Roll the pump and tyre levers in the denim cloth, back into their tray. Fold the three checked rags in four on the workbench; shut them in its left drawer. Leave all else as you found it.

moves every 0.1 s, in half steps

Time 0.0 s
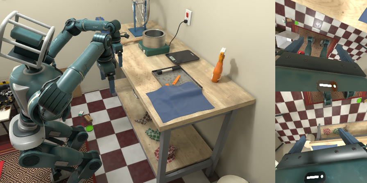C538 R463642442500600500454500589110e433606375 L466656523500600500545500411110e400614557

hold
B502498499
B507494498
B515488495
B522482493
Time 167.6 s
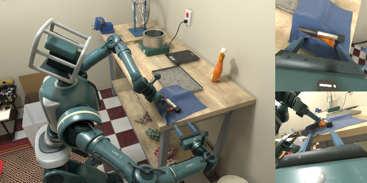C538 R550690426465500594594500535060e503672343 L533685465558575533550500414110e467621510

R496500498500502500476
R489498497500506497500
R480498494502510493500
R472496491503514492500
R465496489502518490500
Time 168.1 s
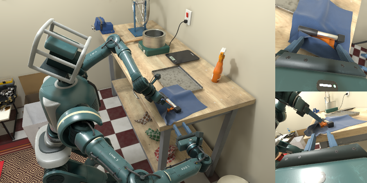C538 R546689425472500596596496528036e497671336 L533685465558575533550500414110e467621510

R462496489502518490500
R462496489502518490500
R465496489502518490500
R466496488502518490500
R469496488503516492500
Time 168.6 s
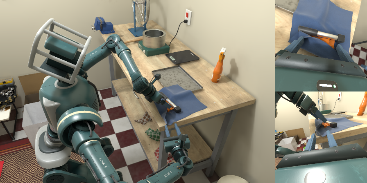C538 R536688422490501599599486510036e483667324 L533685465558575533550500414110e467621510

R476498492502512493500
R486500497
R496500498501502499500
R499500499
R499500499500500500500
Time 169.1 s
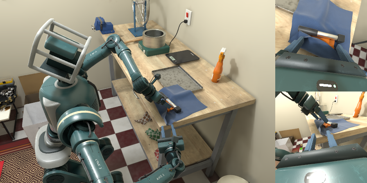C538 R532688421496500600598483504036e478665321 L533685465558575533550500414110e467621510

hold
R501500501
R501500504
R500500508
R498500513
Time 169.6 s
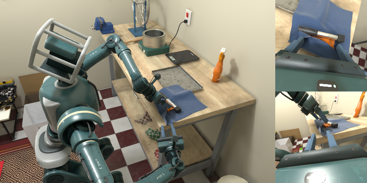C538 R532688422496500600598483504036e479665321 L533685465558575533550500414110e467621510

R498500518
R500500523
R499502525
R501502527
R499500525
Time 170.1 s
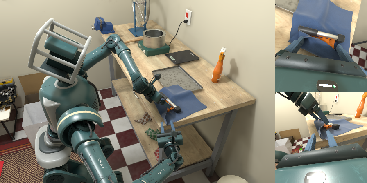C538 R532688428496500600598483504036e482667323 L533685465558575533550500414110e467621510

R498500527
R498500527
R501502524
R500502520
R500502514499500501500
